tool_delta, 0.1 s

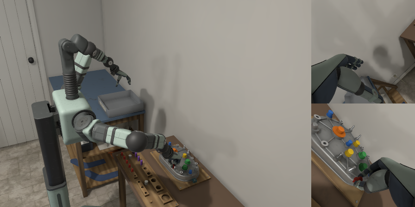R 129 1003 1138, -1 100 0, 86 1 52, 1, tips 12 29 105, 13 49 105, 6 37 54, -8 35 48. L -210 761 1705, 0 100 0, -89 0 -46, 81, tips 13 10 103, 18 -89 104, 3 -89 105, -11 -90 102. Base. Camera 1108, 1 47 88, 100 -3 0

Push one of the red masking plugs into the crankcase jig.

R481528504500499518499t501508498i501491497m500500500r500500500 L500500500500500500500 B500500500
